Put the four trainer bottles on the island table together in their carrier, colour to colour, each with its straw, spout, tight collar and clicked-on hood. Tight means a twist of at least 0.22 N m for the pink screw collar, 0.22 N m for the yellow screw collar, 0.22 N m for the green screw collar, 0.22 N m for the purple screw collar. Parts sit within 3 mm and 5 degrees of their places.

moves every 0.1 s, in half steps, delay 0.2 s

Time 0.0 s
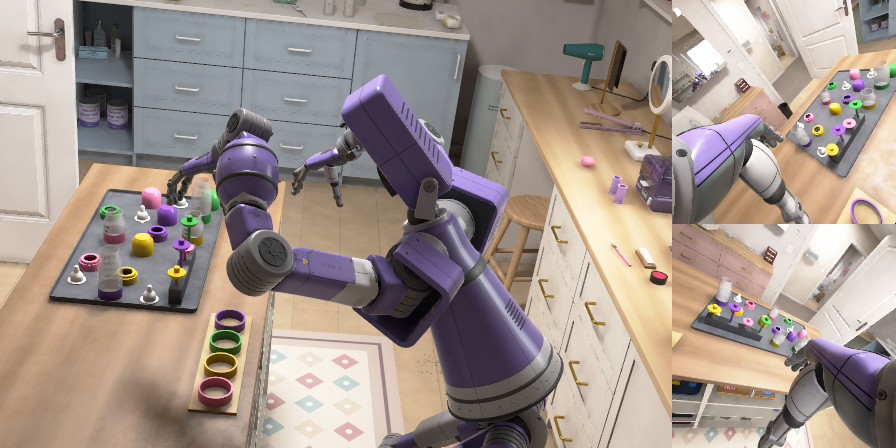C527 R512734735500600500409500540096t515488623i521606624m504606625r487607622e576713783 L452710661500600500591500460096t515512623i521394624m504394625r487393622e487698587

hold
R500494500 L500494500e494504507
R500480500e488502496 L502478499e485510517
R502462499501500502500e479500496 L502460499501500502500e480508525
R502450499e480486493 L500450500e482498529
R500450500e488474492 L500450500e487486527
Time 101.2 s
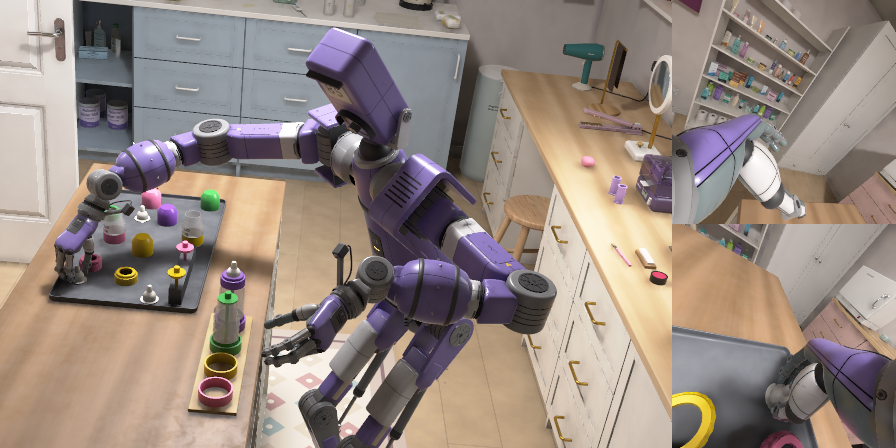C527 R375785705500600500444500417023t515527624i524564626m506565625r490540564e445718765 L495726570410542494493500600080t515501624i524405626m506406626r490460566e611714601

Rr500500497
hold
Rr500500497
hold
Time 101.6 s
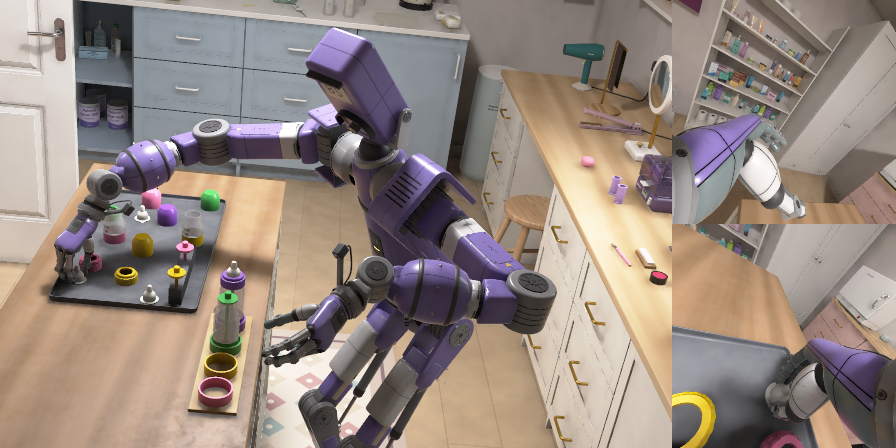C527 R375785705500600500444500417023t515526624i523564625m506564625r490540560e445718765 L495726570410542494493500600080t515501624i524405626m506406626r490460566e611714601

R500496500r500501497
R500474500
R503448497e499466513
R521426487r500501499e499452524
R540416477500498500500e502450532
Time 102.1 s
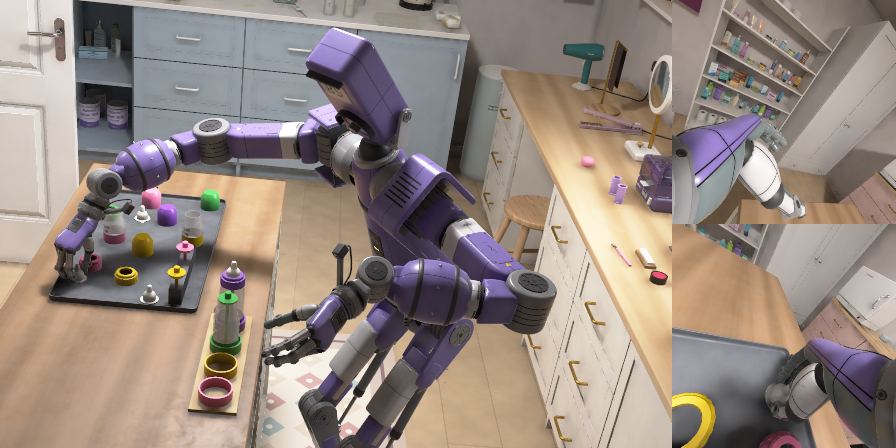C527 R375781705500600500444500417023t515526624i523564625m506564625r490541557e445715767 L495726570410542494493500600080t515501624i524405626m506406626r490460566e611714601

R556422468e507454534
R569430458500498500500t501511497i499494499m500495499r500501499e506458526
R578442453t501513497e505466517
R583448449499498498500i499493498e505470511
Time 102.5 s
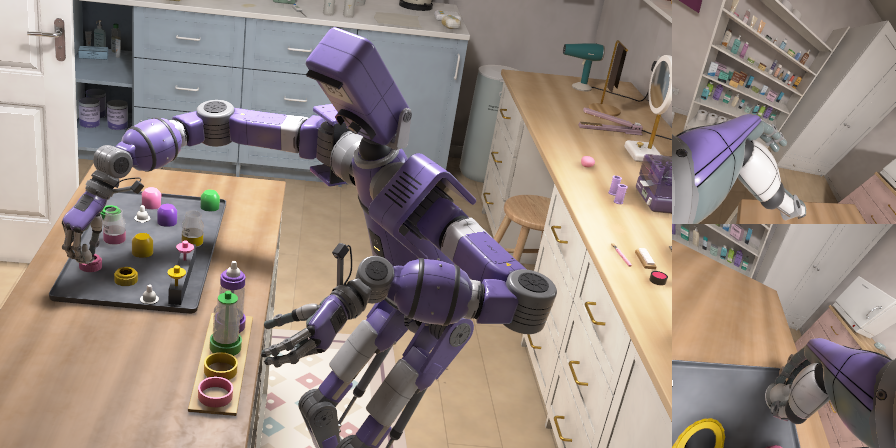C527 R384764699499600500445500416023t515526624i523564625m506564625r490542557e447705774 L495726570410542494493500600080t515501624i524405626m506406626r490460566e611714601

R583456450499496498500m499494498e501474502
R584456448e500474496
R586464447e498474486
R591462443500498500500
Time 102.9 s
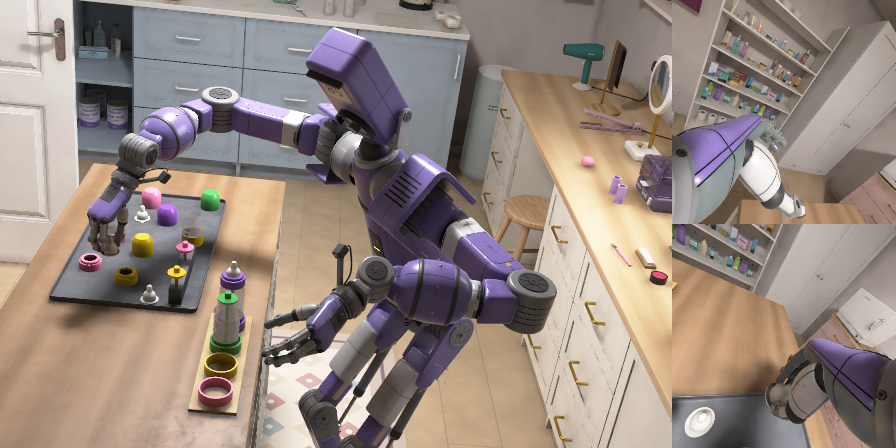C527 R405752686499600500447500415022t515527624i523564625m506564625r490543556e447699775 L495726570410542494493500600080t515501624i524405626m506406626r490460566e611715601

R592478445501496497500
R590480445
R593482442
R593486442500498500500e492478449
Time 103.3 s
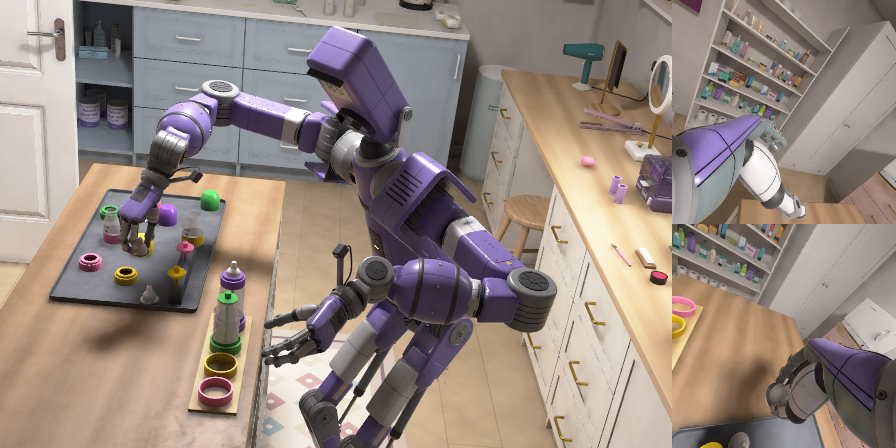C527 R422747676500600500448500414022t515527624i523564625m506564625r490543556e446694769 L495726570410542494493500600080t515501624i524405626m506406626r490460566e611713601

R593490442500496500500e493480442
R592494445500496500500e496482437
R594494444499496498500e498482432
R592500445e502484426
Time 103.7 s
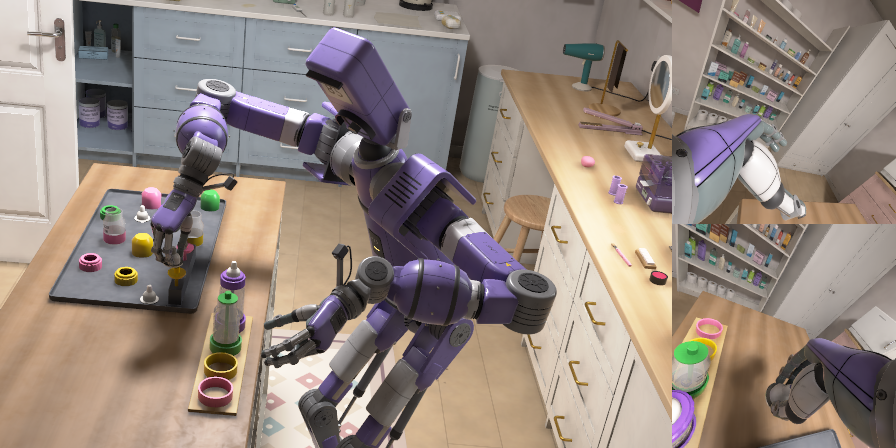C527 R442744663499600500450500414022t515527624i523564625m506564625r490543556e445690757 L495726570410542494493500600080t515501624i524405626m506406626r490460566e611714601

R588502446500496500500
R580502452
R563504463t500511497i500494499m500495498
R538502478t500509498i500495499m500496498
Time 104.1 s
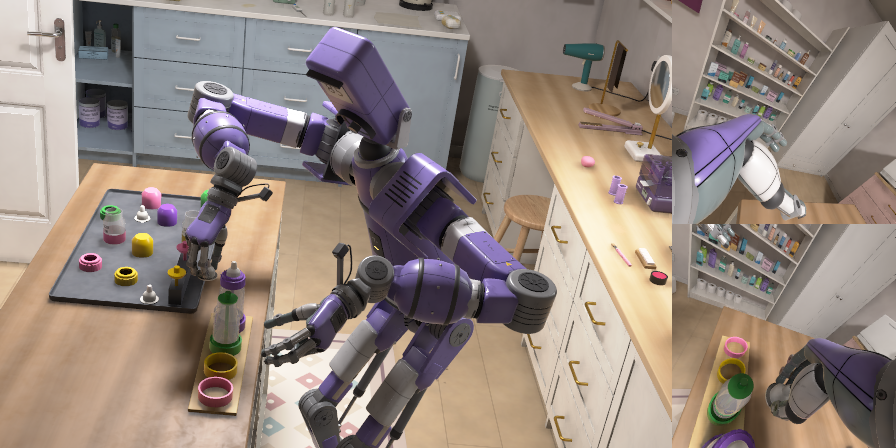C527 R462743651500600500452500412022t515527624i523564625m506564625r490543556e445687741 L495726570410542494493500600080t515501624i524405626m506406626r490460566e611714601

R518502491
R505500496
hold
hold
